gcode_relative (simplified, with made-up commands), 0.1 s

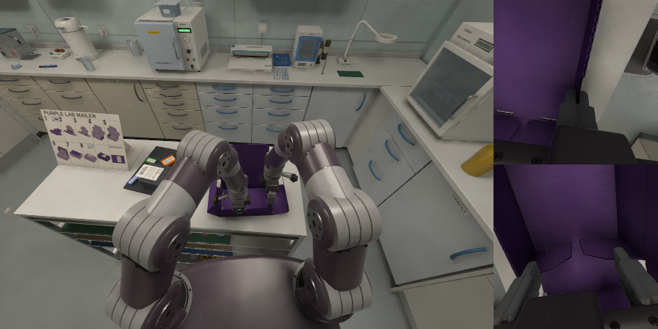R 446 -137 86, 1 0 -100, 100 -3 1, 90. L 376 0 65, 1 -1 -100, -100 3 -1, 3. Base. Camera 15 -7 816, 63 -4 -77, -7 -100 0

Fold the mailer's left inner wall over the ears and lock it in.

T1 G91 G1 X0.1 Y1.5 Z-1.0 A0.0 B0.0 C0.0 S90.2
T2 G91 G1 X0.0 Y0.0 Z0.0 A0.0 B0.0 C0.0 S0.4
